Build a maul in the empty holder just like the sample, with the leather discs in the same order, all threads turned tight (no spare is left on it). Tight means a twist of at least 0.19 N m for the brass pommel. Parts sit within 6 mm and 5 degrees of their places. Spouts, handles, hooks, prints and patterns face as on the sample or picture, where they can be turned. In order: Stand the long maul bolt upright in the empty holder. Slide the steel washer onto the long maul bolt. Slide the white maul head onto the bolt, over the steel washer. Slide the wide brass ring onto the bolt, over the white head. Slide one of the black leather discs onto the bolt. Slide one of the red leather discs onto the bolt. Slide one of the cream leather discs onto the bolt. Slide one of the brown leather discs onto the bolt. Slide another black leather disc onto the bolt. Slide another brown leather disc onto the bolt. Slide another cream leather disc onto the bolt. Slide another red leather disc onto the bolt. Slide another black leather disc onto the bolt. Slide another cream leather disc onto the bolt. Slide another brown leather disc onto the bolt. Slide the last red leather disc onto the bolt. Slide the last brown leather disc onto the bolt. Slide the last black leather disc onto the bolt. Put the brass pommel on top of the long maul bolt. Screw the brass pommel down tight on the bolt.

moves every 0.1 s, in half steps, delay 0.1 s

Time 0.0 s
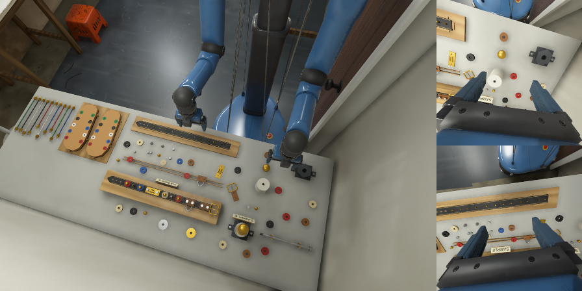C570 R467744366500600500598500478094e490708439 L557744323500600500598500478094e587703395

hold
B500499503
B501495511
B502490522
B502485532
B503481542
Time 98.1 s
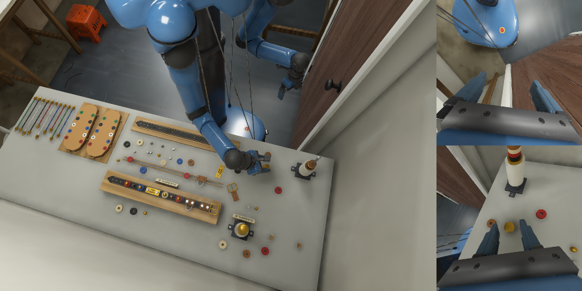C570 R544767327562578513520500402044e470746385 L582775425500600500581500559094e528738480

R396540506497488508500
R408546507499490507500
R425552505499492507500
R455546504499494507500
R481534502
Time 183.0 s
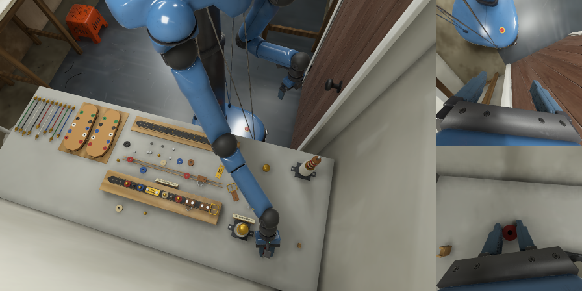C570 R542788236502582443400500496032e501719335 L582774425500600500581500559094e528737480

R499452503e501460502 L498454501e502460499
R499446503e499462503 L500448500e504460498
R500450500e501460502 L500448500e504460498
R500456500e502458499 L500456500e502460499
R500460500e502458499 L500460500e500458500
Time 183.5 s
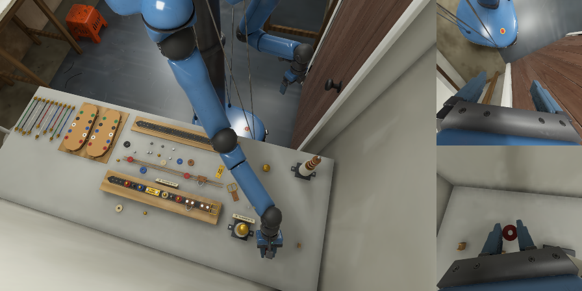C570 R543775236502582443400500496032e500708335 L582761425500600500581500559094e528726480

R500460500e502458499 L500460500e500458500
R500458500e502458499 L500460500e500458500
R498456501e500458500 L500458500e500458500
R498456501e502456499 L500456500e500458500
R500458500e502456499 L500456500e500458500
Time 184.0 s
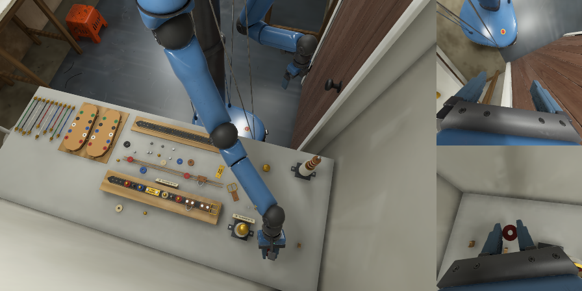C570 R543764236502582443400500496032e500696335 L582750425500600500581500559094e528714480

R500460500e502458499 L500460500e500458500
R500460500e502458499 L500462500e498458501
R500466500e503454496 L501468502e497456504
R500478500e505462496 L501478502e497466504
hold
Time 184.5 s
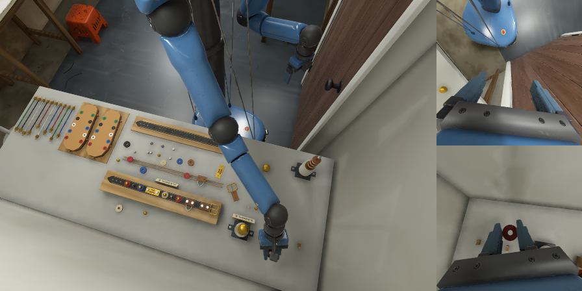C570 R542753236502582443400500496032e501684335 L582739425500600500581500559094e528703480

hold
hold
hold
R501498502
R505494511500502500500
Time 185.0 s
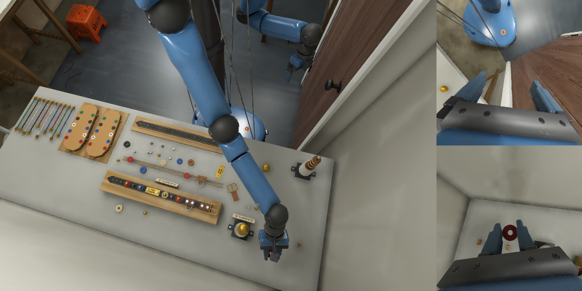C570 R543752235502582443400500496032e501682335 L582738425500600500581500559094e528701480

R513490523
R524484542500504500500
R536478560500506500500
R544472574499506503500
R549470583501506502500
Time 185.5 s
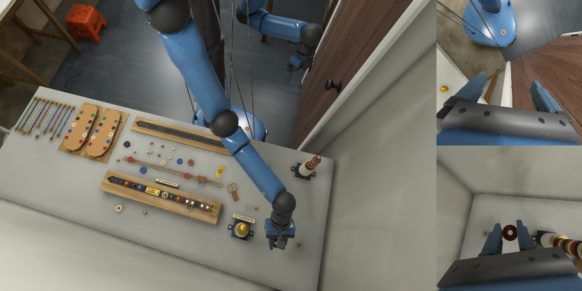C570 R549748246500582443400500500032e501688342 L582738425500600500581500559094e528701480

R550472585500508500500
R551472584500508500500
R551472584500508500500
R551474584500508500500
R551474584500508500500
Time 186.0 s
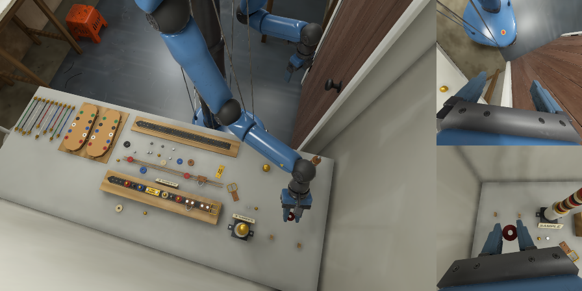C570 R562740270496582443400500507032e504694355 L582738425500600500581500559094e528701480

R551476584501508502500
R551476587501506502500
R552474586502506499500
R551474584502508499500
R551472582500508500500
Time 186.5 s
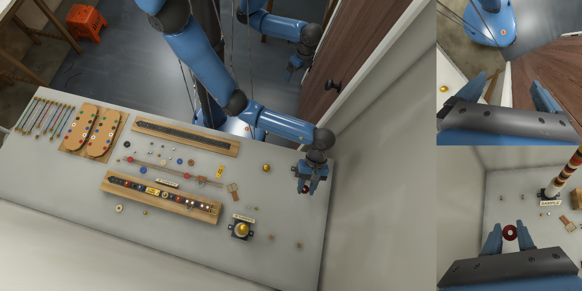C570 R576733294492582443401500514032e510694365 L582738425500600500581500559094e528701480

R549466583500506500500
R548464581500506500500
R549468579501508502500
R544474572501508502500
R532496553
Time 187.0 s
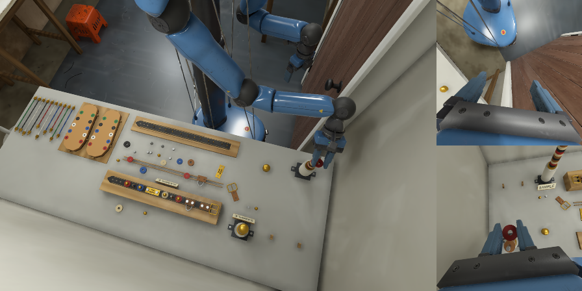C570 R589725317488582444402499521032e520690372 L582738425500600500581500559094e528701480

R520520533500502500500
R509526514
R502522504
R498514501502500499500
hold
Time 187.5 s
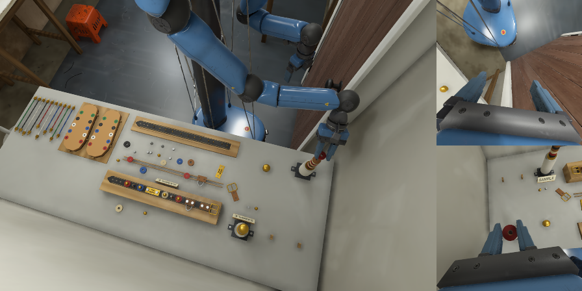C570 R593729323486582444403499522032e524688375 L582738425500600500581500559094e528701480

hold
hold
hold
R502502499499500498500
R501504497
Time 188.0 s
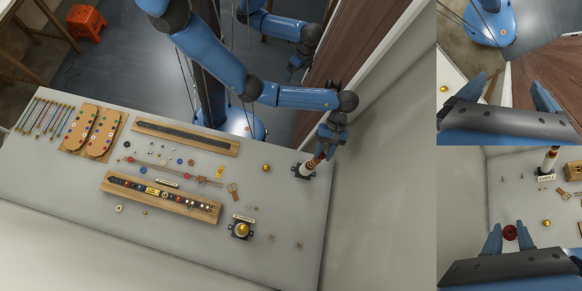C570 R593729323487582444403499522032e524688375 L582738425500600500581500559094e528701480

R499506498
R500506500
R500510500
R500516500
R500528500
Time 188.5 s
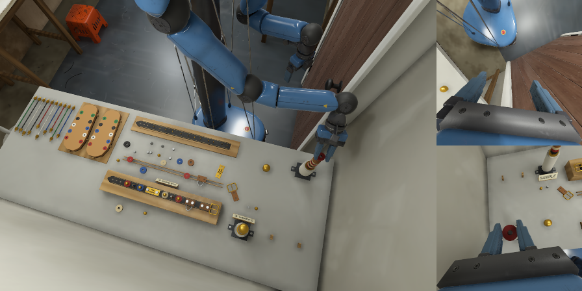C570 R593732323487582444403500523032e523688375 L582738425500600500581500559094e528701480

R500536500
R500532500
R500520500
R501512502
R499506503500500500510
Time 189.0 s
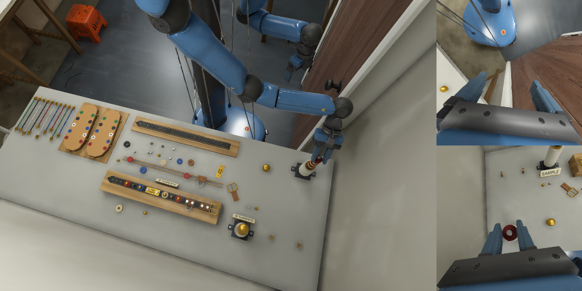C570 R593739323487582444403500522032e523688375 L582738425500600500581500559094e528701480

R498502501
hold
hold
hold
hold
R503496512
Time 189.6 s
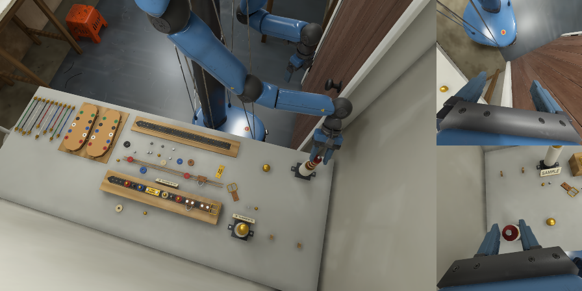C570 R593740323487582444403500522042e523688375 L582738425500600500581500559094e528701480

R507490523
R508484540500502500503
R505482551500504500500
R480490547500510500500
R448504534500516500500
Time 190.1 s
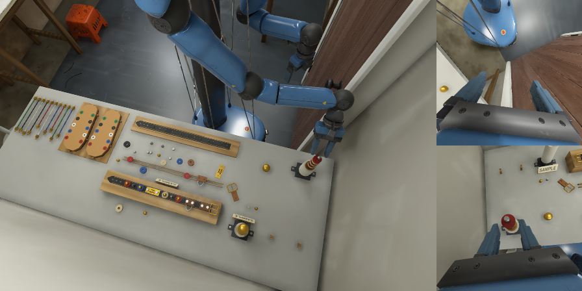C570 R594737331487582444403500524042e524688379 L582738425500600500581500559094e528701480

R420518518500520500500
R403526507500522500500
R395530499500520500500
R395532499501520502500
R398532500499520503500
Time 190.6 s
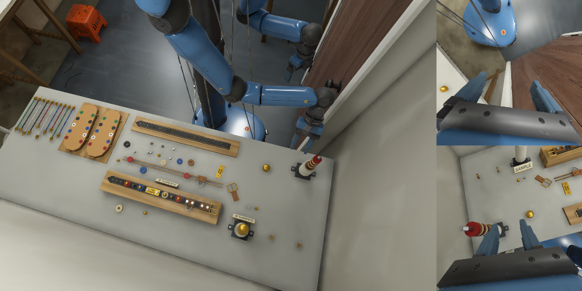C570 R573742335478582448408501540045e508699382 L582738425500600500581500559094e528701480

R400532499498520501500
R400532499500520500500 L500500500
R399532502501520502500
R399532502501520502500
R398532505500520500500
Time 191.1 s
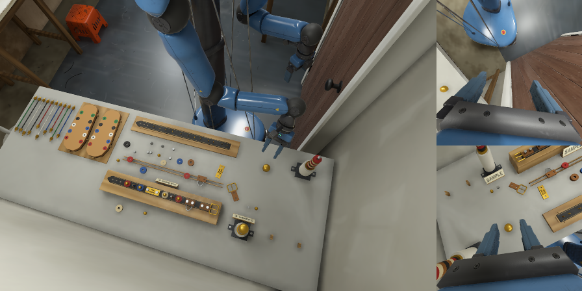C570 R545751335468582453418500557045e487706384 L582738425500600500581500559094e528701480

R399532507498520501500
R399532507498522501500
R401532506500522500500
R401530506501520502500
R399530507501520502500
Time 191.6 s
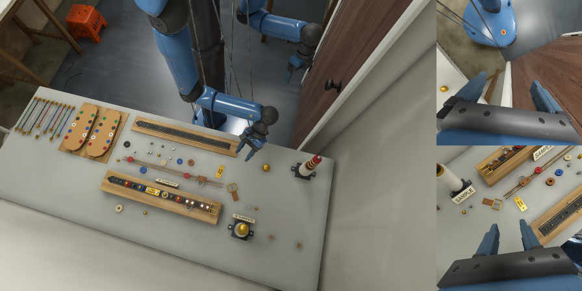C570 R517760336459582460431501572045e467709390 L582738425500600500581500559094e528701480

R398528505500522500500
R396528506500522500500
R399526507498520501500
R399526507498520501500
R400526504500522500500
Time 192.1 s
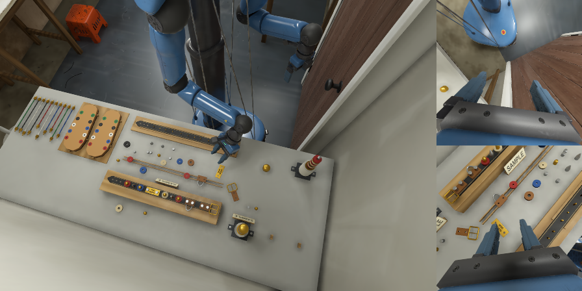C570 R488768337452582469446500584045e452707400 L582738425500600500581500559094e528701480

R400530504500522500500
R402532503499520503500
R415536503499518503500
R430540503500518500500
R456536501500512500500
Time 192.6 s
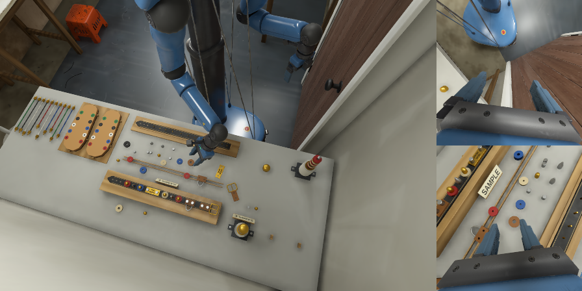C570 R462777338446582480464500593045e451704413 L582738425500600500581500559094e528701480

R481528498498506501500
R495514498
R499504498
R500500500
hold
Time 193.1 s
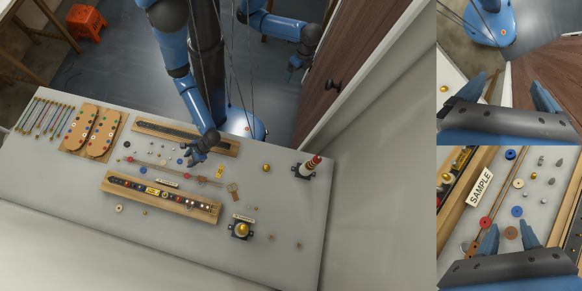C570 R456783338445582483470501595045e455704414 L582738425500600500581500559094e528701480

hold
R500510500
R500522500
R501526497503500501500
R501524497
R502516499
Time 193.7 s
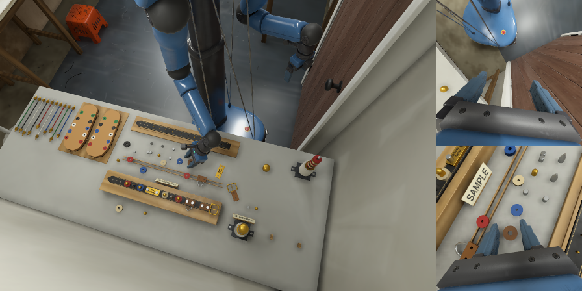C570 R456787338445582483470500595045e456705412 L582738425500600500581500559094e528701480

R501508502
hold
hold
R500500500500500500478
hold
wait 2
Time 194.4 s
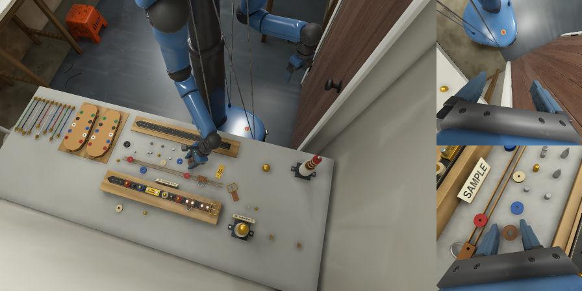C570 R456789338445582483470499595045e456705411 L582738425500600500581500559094e528701480

hold
hold
hold
hold
R500486500
R504470500500498500500
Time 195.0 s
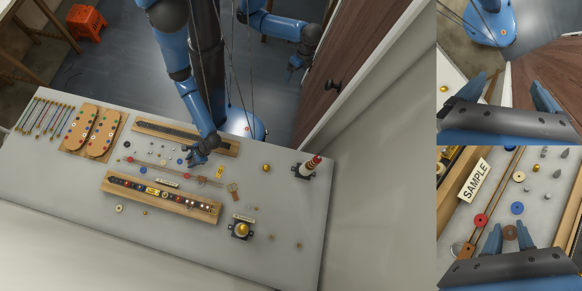C570 R456789338445582483470499595032e456705411 L582738425500600500581500559094e528701480

R527454496500490500500
R556444491500482500500
R579444489500478500500
R593450486500478500500
R601454485500480500500
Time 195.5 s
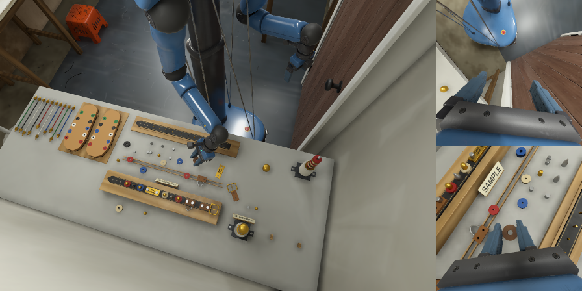C570 R467777336447582477459500591032e451705410 L582738425500600500581500559094e528701480

R604458485500480500500
R607460486501480497500
R607460486501478497500
R607460486500478500500
R604460485500478500500
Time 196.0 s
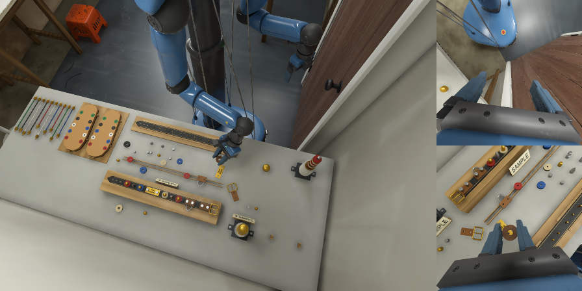C570 R495765333453582466442500581032e456708397 L582738425500600500581500559094e528701480

R604460485502478499500
R604460485502478499500
R603458488500478500500
R603456488499478498500
R602456486499478498500
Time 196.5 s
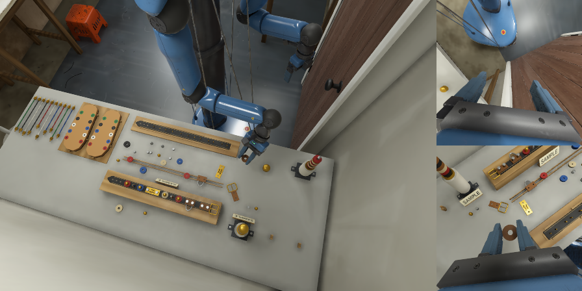C570 R524754330461582458426500567032e473708387 L582738425500600500581500559094e528701480

R602456486500478500500
R603454488500478500500
R601452489500478500500
R600452487500480500500
R600450487501480497500
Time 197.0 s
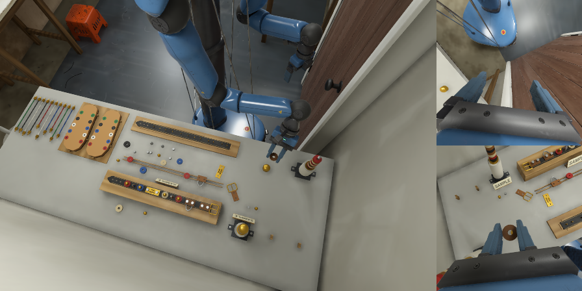C570 R552741327471582450414500550032e494704381 L582738425500600500581500559094e528701480

R599450488501480497500
R599450488499480498500
R601454489500478500500
R598462491500478500500
R578484491499482498500
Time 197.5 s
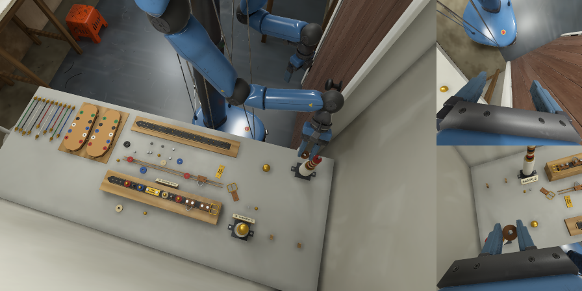C570 R580728324481582446406500533032e515694376 L582738425500600500581500559094e528701480

R555506494499486498500
R528518498
R507520501501496497500
R498514501
R497504499500500500500
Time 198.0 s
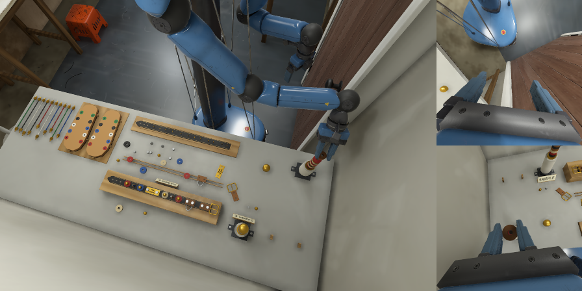C570 R593729323487582444403500523032e523688375 L582738425500600500581500559094e528701480

hold
R500500500
hold
hold
hold
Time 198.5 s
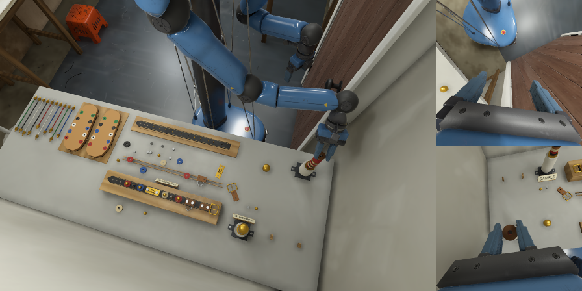C570 R593730323487582444403500523032e523688375 L582738425500600500581500559094e528701480

R500500500
R502502499
R502504499
R500508500
R498518501
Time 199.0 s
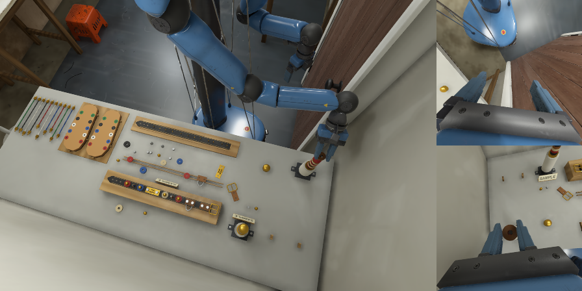C570 R593730323487582444403500523032e523688375 L582738425500600500581500559094e528701480

R498526501
R500528500
R500528500
R500520500
R500508500500500500510
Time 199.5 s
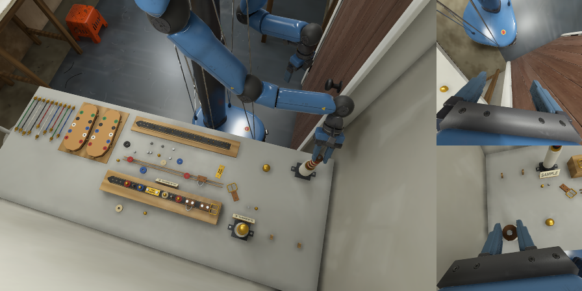C570 R593737323487582444403500523032e523688375 L582738425500600500581500559094e528701480

R500502500
hold
hold
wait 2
R504494513
R507490528500500500503
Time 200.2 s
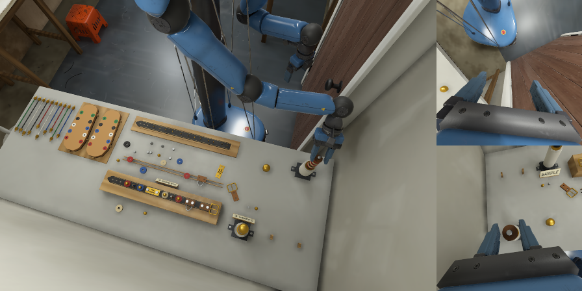C570 R593738323487582444403500523042e523688375 L582738425500600500581500559094e528701480

R508484540500502500500
R502484546501506502500
R473496537500516500500
R438514523498526501500
R410528508498530501500
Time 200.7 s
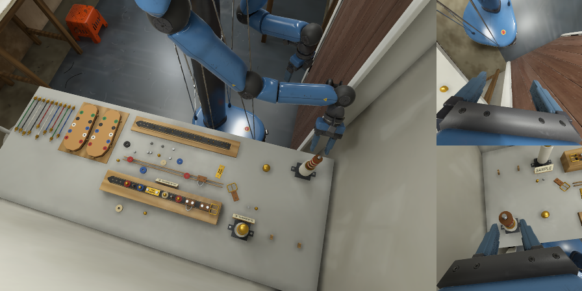C570 R592735332484582445404500528045e523689379 L582738425500600500581500559094e528701480

R396534497498528501500
R391538490499528503500
R392538488499528503500
R392536488498526501500
R394536487498526501500
